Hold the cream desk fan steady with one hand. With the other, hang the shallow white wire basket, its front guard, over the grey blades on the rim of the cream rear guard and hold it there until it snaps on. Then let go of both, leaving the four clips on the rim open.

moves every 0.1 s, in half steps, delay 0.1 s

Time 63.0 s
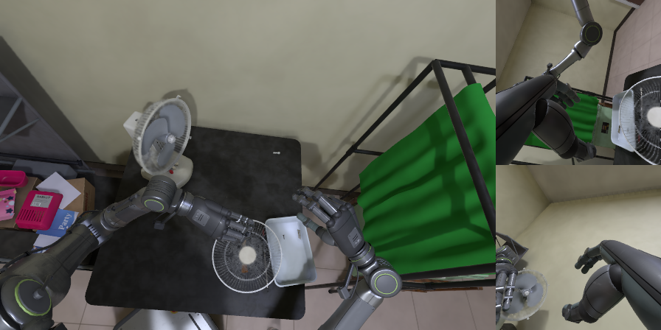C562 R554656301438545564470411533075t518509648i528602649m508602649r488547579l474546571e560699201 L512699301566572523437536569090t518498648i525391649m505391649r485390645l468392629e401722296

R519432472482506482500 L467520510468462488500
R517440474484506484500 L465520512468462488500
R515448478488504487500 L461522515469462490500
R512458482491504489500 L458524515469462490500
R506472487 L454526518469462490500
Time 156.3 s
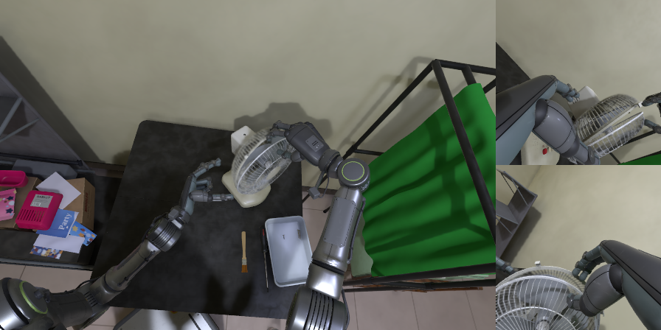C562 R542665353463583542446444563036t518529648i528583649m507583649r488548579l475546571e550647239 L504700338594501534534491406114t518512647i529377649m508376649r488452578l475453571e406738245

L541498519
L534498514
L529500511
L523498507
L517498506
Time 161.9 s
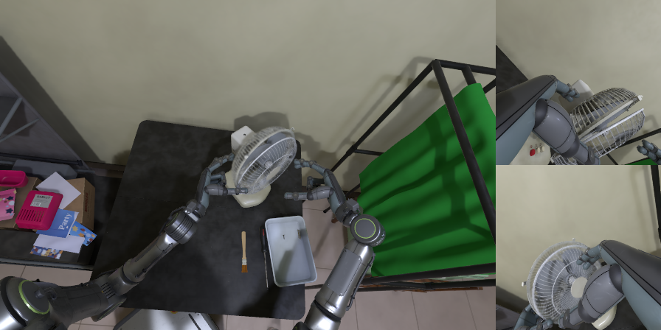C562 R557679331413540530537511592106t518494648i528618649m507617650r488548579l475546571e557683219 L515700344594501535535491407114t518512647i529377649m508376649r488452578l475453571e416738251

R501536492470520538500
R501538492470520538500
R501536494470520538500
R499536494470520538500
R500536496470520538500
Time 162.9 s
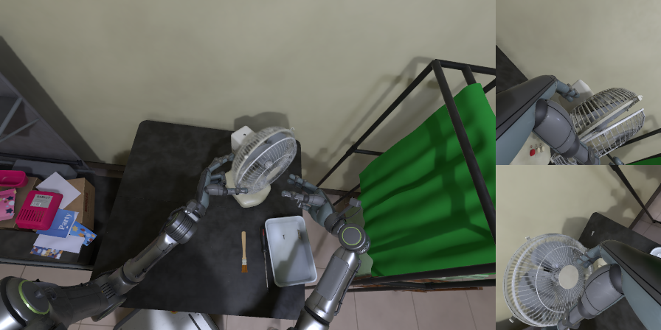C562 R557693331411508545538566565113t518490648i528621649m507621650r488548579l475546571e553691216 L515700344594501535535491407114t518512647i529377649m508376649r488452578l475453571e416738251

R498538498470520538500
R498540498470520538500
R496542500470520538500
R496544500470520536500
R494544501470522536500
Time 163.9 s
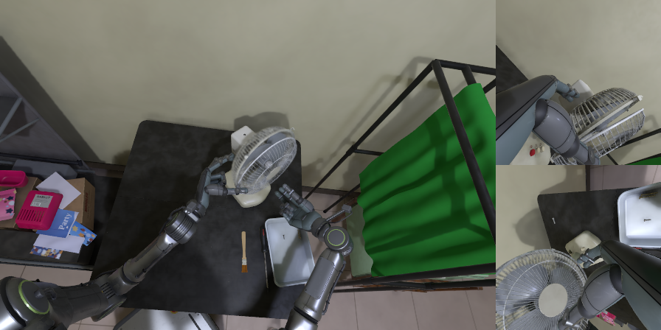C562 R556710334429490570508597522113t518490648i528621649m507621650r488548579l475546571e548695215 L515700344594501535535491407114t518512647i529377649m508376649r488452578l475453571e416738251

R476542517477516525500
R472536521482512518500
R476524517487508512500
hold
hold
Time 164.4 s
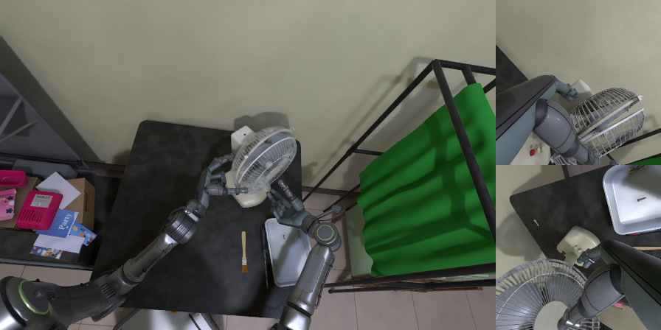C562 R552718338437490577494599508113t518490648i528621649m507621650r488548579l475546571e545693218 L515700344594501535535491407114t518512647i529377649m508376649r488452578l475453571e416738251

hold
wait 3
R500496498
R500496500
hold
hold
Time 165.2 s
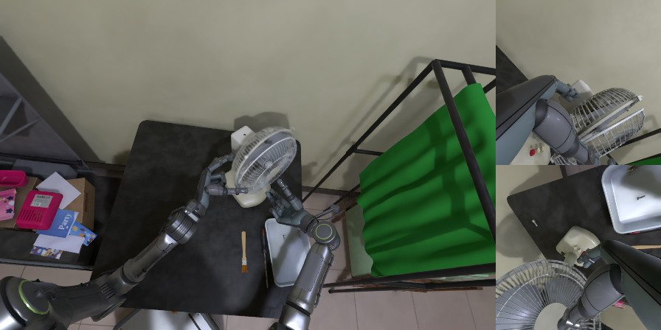C562 R552719339438491578494600507113t518490648i528621649m507621650r488548579l475546571e545693219 L515700344594501535535491407114t518512647i529377649m508376649r488452578l475453571e416738251

hold
hold
R494496501
R491496507498500498500
R485494512496500497500
R484494516495498495500
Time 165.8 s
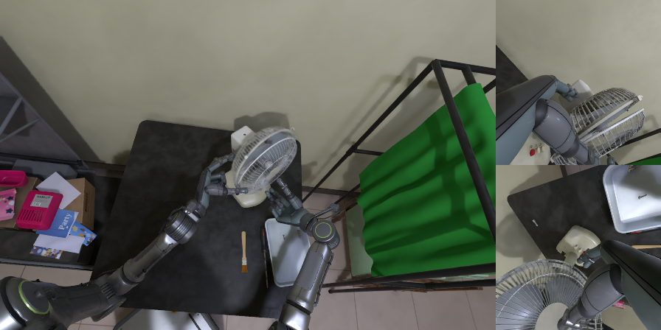C562 R551719340438491578495600507113t518490648i528621649m507621650r488548579l475546571e545692219 L515700344594501535535491407114t518512647i529377649m508376649r488452578l475453571e416738251

R484492516
R484492514496498497500
R487494510496500497500
R489494507 L498496496
L489496491
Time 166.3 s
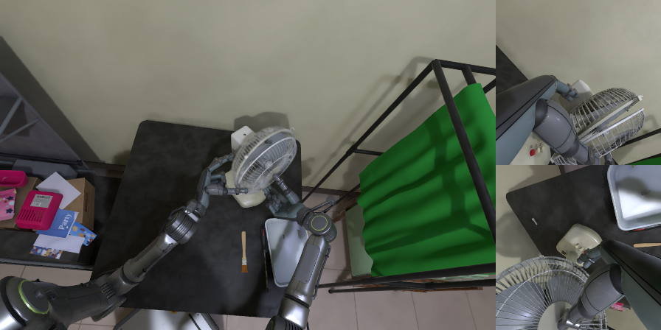C562 R548718343437496577497600504113t518490648i528621649m507621650r488548579l475546571e544688223 L515700344594501535535491407114t518512647i529377649m508376649r488452578l475453571e416738251

R496496500 L476496483
L456496473
L442498467t500494501i500503500m500502500
L429510466500504504500t500490501i500506500m500505500
L430526470501510508500t500488501i500509500m500508500
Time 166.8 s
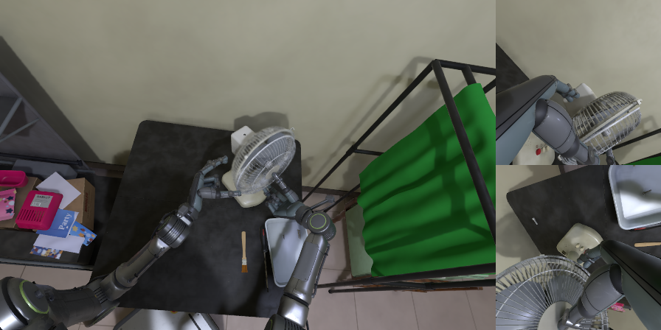C562 R548718344437496577498600503113t517490648i528621649m507621650r488548579l475546571e543687224 L508700340594501535535491407113t518509647i528379649m508377649r488452578l475453571e411738248

L454552489502520516500t500489500i500510500m500510500
L489576507502528520500t500489500i500510500m500511500
L516590528503534524500t500494500i500510500m500511500
L529596543501534526500t500495500i500505500m500505500
L533592554501532528500i500504500m500505500
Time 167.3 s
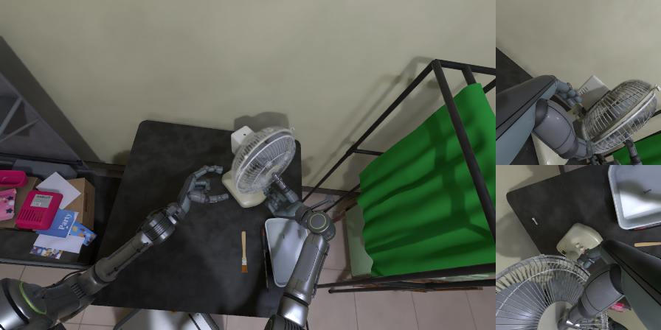C562 R548718344437496577498600503113t517490648i528621649m507621650r488548579l475546571e543687224 L503713339597511520521495402082t518493648i528395649m507393649r488452578l475453571e394736251

L530590563502530530500t500495500m500501500
L525584574502530530500t501486499i499507500m500506499r500500498l500500498
L518578580502530530500t500501500i500501500m500502500r500500501l500501500
L513568591502530530500t500504500m500502500
L510558600502530530500l501500501
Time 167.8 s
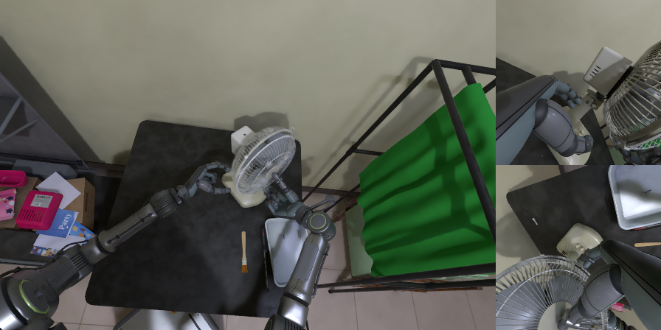C562 R548718344437496578498600503113t518490648i528621649m507621650r488548579l475546571e543687224 L508731352595530500500498400070t518486648i528400649m507398649r488452578l474454570e390730272

L513544607504530530500
L523530608505530528500
L547518587506526519500
L569514556506522513500
L579516521
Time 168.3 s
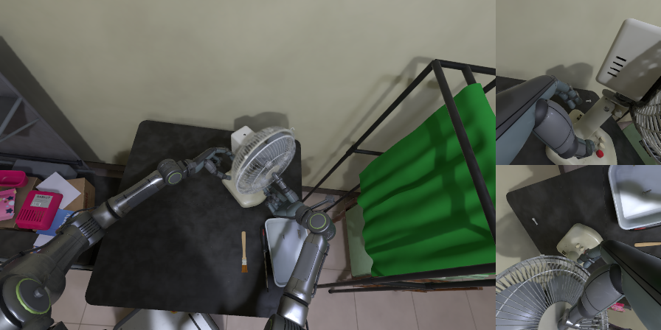C562 R548718344437496578498600503113t517490648i528621649m507621650r488548579l475546571e543688223 L513741371587546482480499402076t518491648i528398649m507397649r488452579l475453571e395721296

Rt501501500 L576518497
L563516488
L549512486502500502500
L529506490
Rt500499500
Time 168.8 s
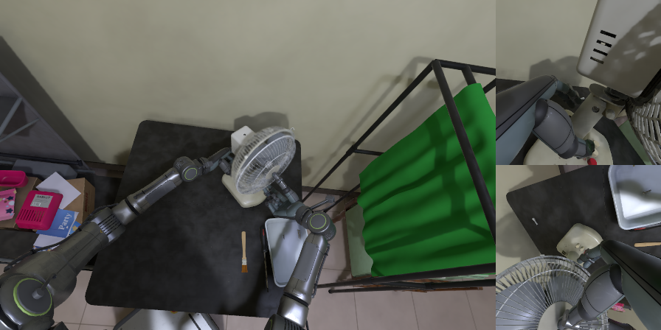C562 R548718344437496577498600503112t518491648i528621649m507621650r488548579l475546571e543688223 L526745372585548479476500403076t518491648i528398649m507397649r488452579l475453571e410721299

hold
Lt500497500i500502500m500502500
Lt500494500i500505500m500505500
Lt500494500i500505500
Lt500495500i500505500m500505500
Lt500495500i500505500m500505500
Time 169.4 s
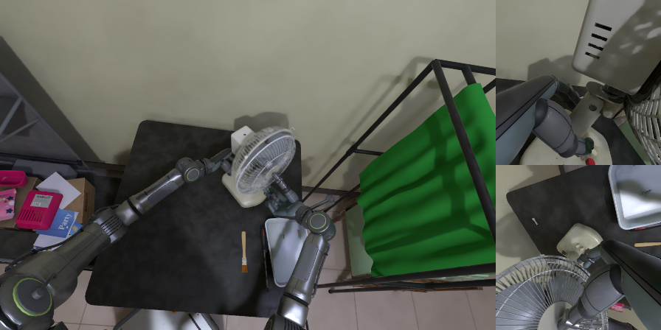C562 R548718344437496577498600503113t518490648i528621649m507621650r488548579l475546571e543688223 L527745371585549479476500403068t518487648i528402649m507401649r488452579l475453571e412721299

Li500505500m500505500
Lt500496500i500505500m500505500
Lt500496500i500505500m500505500
Lt500496500i500505500m500505500
Lt500496500i500505500m500505500
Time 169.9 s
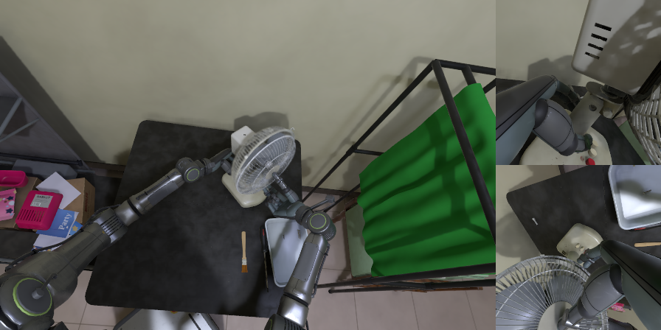C562 R548718344437496577498600503113t518490648i528621649m507621650r488548579l475546571e543688223 L527745371585549479476500403054t518481648i528409649m507409649r488452579l475453571e412721299

Lt500496500i500505500m500505500
Lt500496500i500505500m500505500
Lt500496500i500505500m500505500
Lt500501500i500505500m500505500
Li500505500m500499500
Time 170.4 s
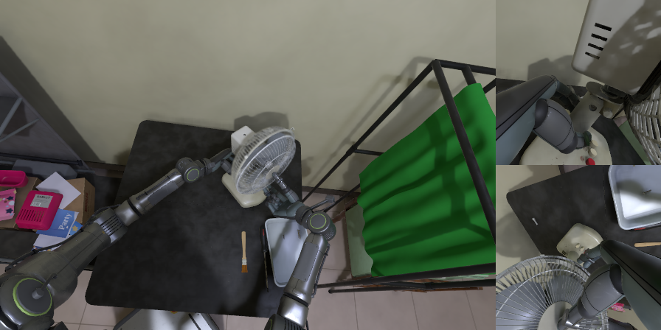C562 R548718344437496577498600503113t518490648i528621649m507621650r488548579l475546571e543688223 L527745371585549479476500403042t518476648i528417649m507416649r488452579l475453571e412721299

Li500505500m500499500
L502498496t501483497i499507498m500508497r500500498l500500499
Lt502467492i498514496m499516495r500500496l500500497
Lt504456485i497520493m499522492l501500497
Li497520493r500500496l501499497
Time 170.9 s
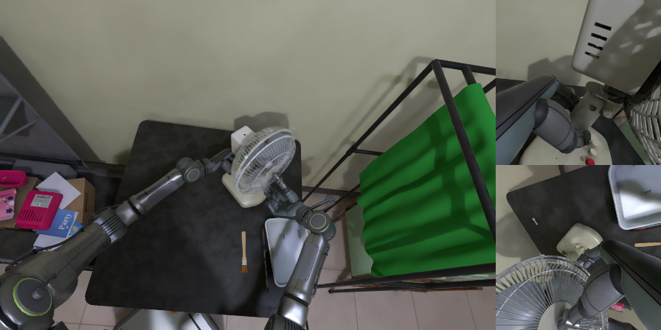C562 R548718344437496577498600503113t518490648i528621649m507621650r488548579l475546571e543688223 L527745371585549479476500403037t518474648i528421649m507417649r488452576l475453569e412721299

Lt504457485i497522493m499522492r500500497l501499497
Lr500500497
Lr500499497l500499497
hold
Lt504457484r500499497l500499497
R498496498
R496494498 Lr500499497l500499497
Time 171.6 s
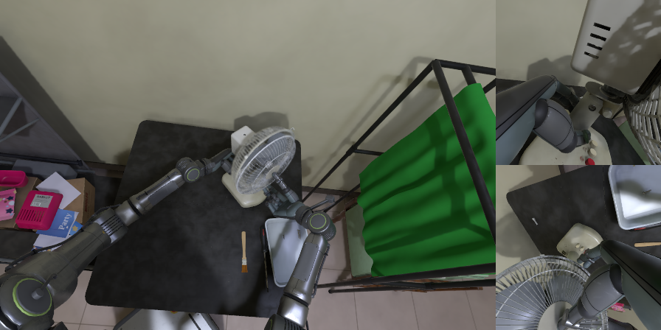C562 R548718344437496577498600503113t518490648i528621649m507621650r488548579l475546571e543688223 L527745371585549479476500403036t518473648i528421649m506418649r488451570l474451563e412721299

R496492500
R494492501500498500500
R494490503t500501500 Lm500522491r500499498
R494490503498498498500
R496488500
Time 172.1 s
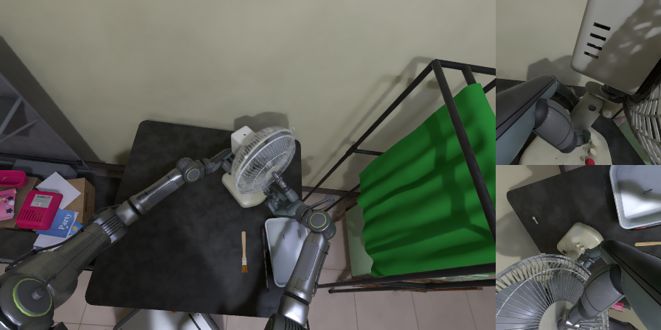C562 R547717345436496577498600503114t518490648i528622649m507621649r488548579l475546571e543687224 L527745371585549479476500403036t518473648i528421649m507418649r488450567l474450561e412721299

R496488500
R496488500
R496488500498500498500i500498500m500500499
R498488500498500496500
R496486500498500496500m500499500
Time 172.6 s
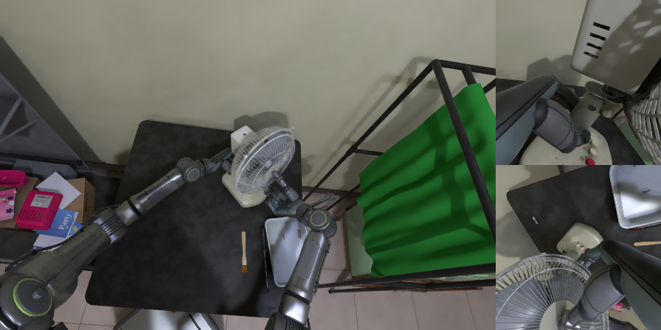C562 R547716345436498577498600502114t518490648i528623649m507622649r488548579l475546571e544686225 L527745371585549479476500403036t518473648i528421649m507418649r488449567l474450560e412721299

R496488500498500496500i499497501m500499500
R496488498496500497500
R494490501
Ri500496501
Rt500501500m500499501
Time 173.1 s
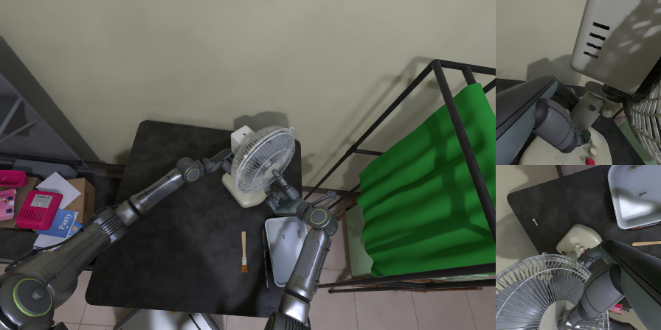C562 R548715345436501577501600499114t518490647i528622649m507622649r488548579l475546571e544685225 L527745371585549479476500403036t518473648i528421649m507417649r488449567l474450560e412721299

hold
Rt500502500i500496501
Rt501504501
Rt501505501
hold
Ri499496502
Rm500499500
hold
R494492499m500499499
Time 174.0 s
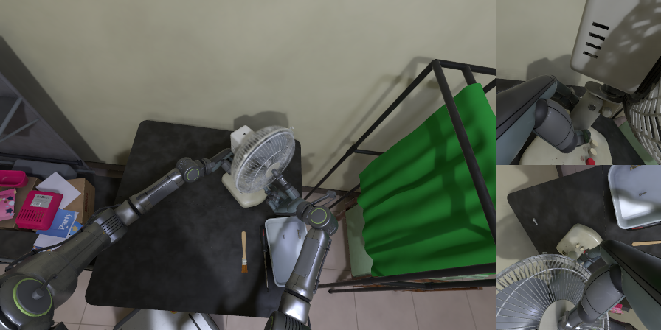C562 R548715345436501577501600499113t518491647i528622649m507622649r488548579l475546571e544685225 L527745371585549479476500403036t518473648i528421649m507417649r488449567l474450560e412721299

R494490501
Rt500504501
R494488501
R494488501i500495501
R494486501
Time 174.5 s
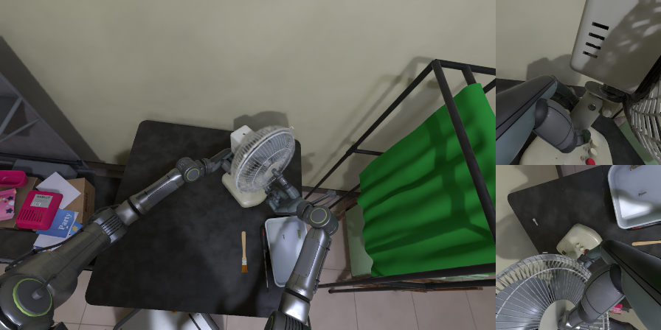C562 R548715345436502577501600499113t518491647i528622649m507621648r488548579l475546571e543685226 L527745371585549479476500403036t518473648i528421649m507417649r488449567l474450560e412721299

R494486501500498498500i500494501m501499501
R494486501
R494488501
R494488501 Lt502458484r499499500
hold
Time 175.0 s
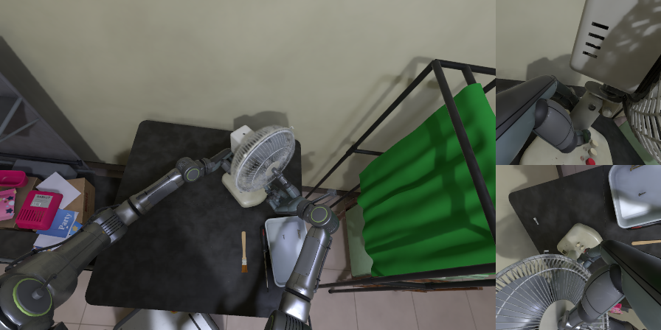C562 R547713346436502577501600499113t518491647i529621649m508621649r488548579l475546571e544684226 L527745371585549479476500403036t518473648i528421649m507417649r488449567l474450560e412721299

hold
Rm499499500
Ri499494502
hold
hold
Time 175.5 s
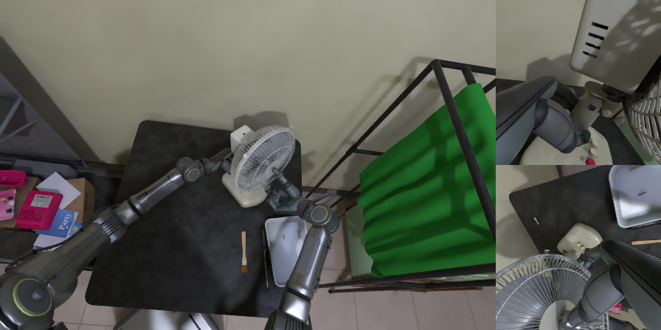C562 R547713346436502577502600498113t518491647i528621649m507621649r488548579l475546571e544684226 L527745371585549479476500403036t518473648i528421649m507417649r488449567l474450561e412721299

hold
Rt501504501
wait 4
R492494501
R492492501i499494501
Rm501499500
hold
Rt501504501
R494492501
R492494501
hold
Ri499495502
R494494501m499500501
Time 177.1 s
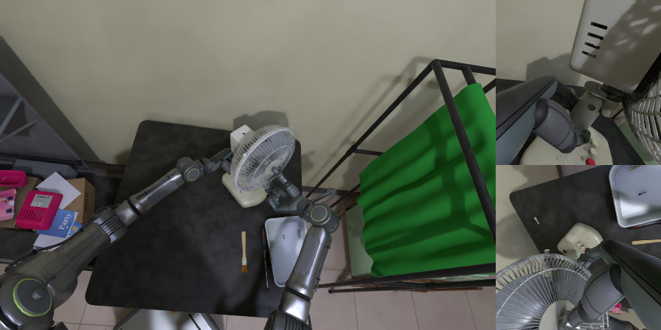C562 R547712346436502577502600498112t518490647i528621649m508621649r488548579l475546571e543684226 L527745371585549479476500403036t518473648i528421649m507417649r488449567l474450561e412721299

hold
R492494503
hold
R492494501i500495501m500500499
hold
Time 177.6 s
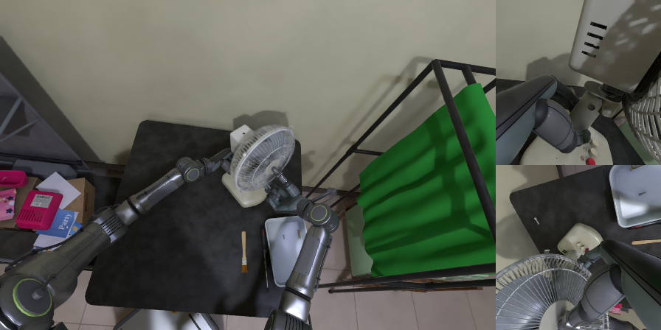C562 R547712346436503577502600498112t518491647i528621650m507621650r488548579l475546571e544683226 L527745371585549479476500403036t518473648i528421649m507417649r488449567l474450561e412721299

hold
Ri500499500
Ri500502499
Ri500503498
Ri500506497
Ri501508496
Ri501510495
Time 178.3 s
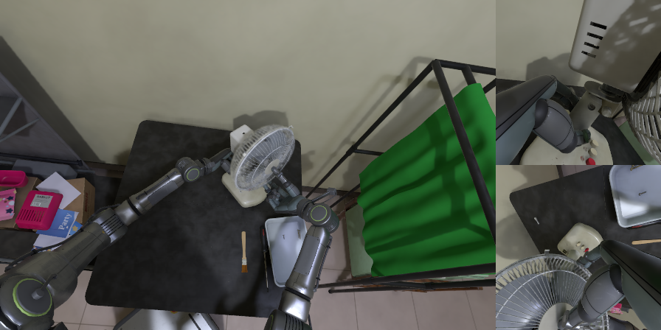C562 R547712346436502577502600498110t518491647i528617650m507621649r488548579l475546571e543683226 L527745371585549479476500403036t518473648i528421649m507417649r488449567l474450561e412721299

Ri501506496
R496498498i500500501
Ri500496503
R498500498
R498500498
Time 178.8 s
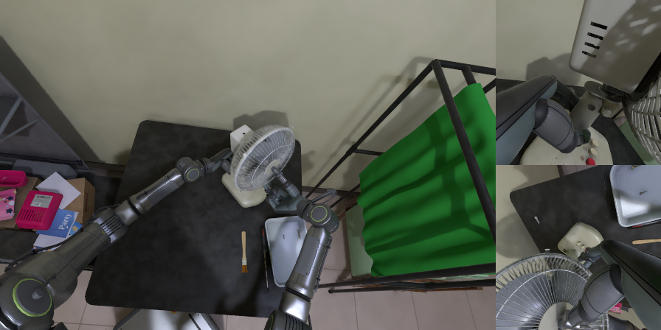C562 R547712346436501577501600499113t518492648i529625648m507621649r488548579l475546571e544684226 L527745371585549479476500403036t518473648i528421649m507417649r488449567l474450561e412721299

L502498496
R496500498
R496500498
hold
hold
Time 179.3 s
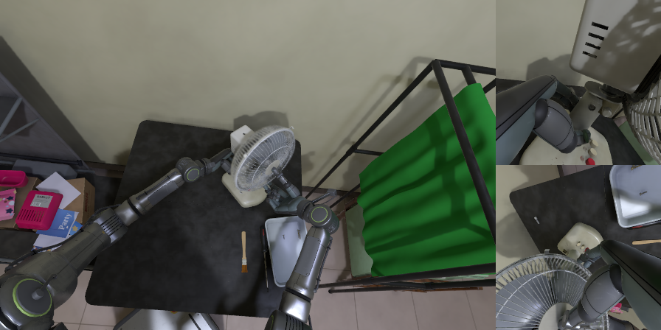C562 R547713346436501577501600499113t518491647i529622649m507621649r488548579l475546571e544684226 L527745371585549479476500403036t518473648i528421649m507417649r488449567l474450561e412721299

Rt502504501
hold
hold
hold
hold
Rt501504501
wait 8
Lt501458484i498521493
hold
hold
hold
hold
hold
hold
R496498498
R498496498
hold
R498494496
R498494496500500500500
hold
R500496496
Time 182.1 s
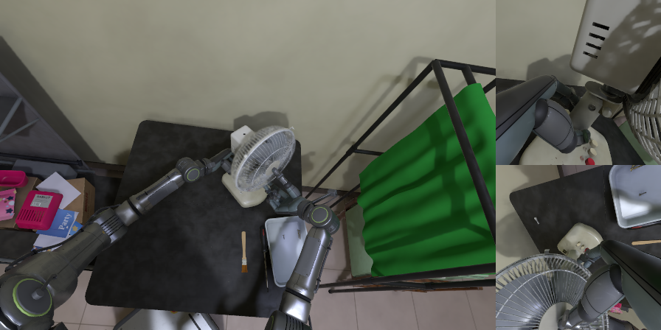C562 R548713345436501577501600499112t518492648i529622649m507621649r488548579l475546571e544684226 L527745371585549479476500403036t518473648i529421649m507417649r488449567l474450561e412721299

hold
hold
R498496498
hold
hold
hold
Lt503458484
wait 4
Rt502501500
